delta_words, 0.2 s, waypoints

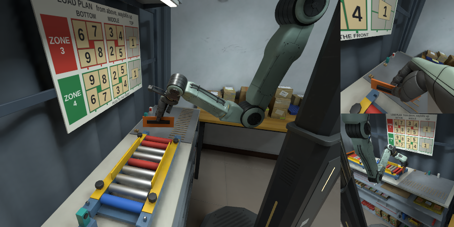R -53 375 782, -32 94 5, 8 -3 100, 0, tips 20 45 148, 32 61 150, 8 64 149, -13 52 68. Base. Camera 1385, 1 41 91, 100 -2 0

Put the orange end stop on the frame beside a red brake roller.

R right 14 down 15 near 29 tipnear 2 cw 10 tipright 1t504521492i496488495m499493497r500499500 B500500499
